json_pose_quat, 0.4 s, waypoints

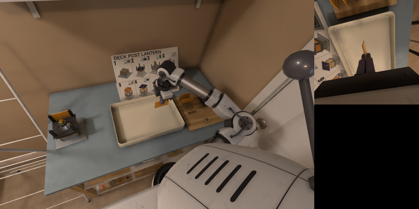R 641 -131 156, 0 -4 -100, -100 -2 0, 2. Base. Camera 206 117 789, 54 -27 -80, -34 -93 9
{"arm": {"position": [0.641, -0.131, 0.156], "rotation": [0.012, 0.714, -0.700, 0.013], "gripper": 0.002}, "base": [0.000, 0.000, 0.000]}

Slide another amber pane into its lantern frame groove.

{"arm": {"position": [0.642, 0.022, 0.182], "rotation": [0.014, 0.719, -0.694, 0.019], "gripper": 0.000}}
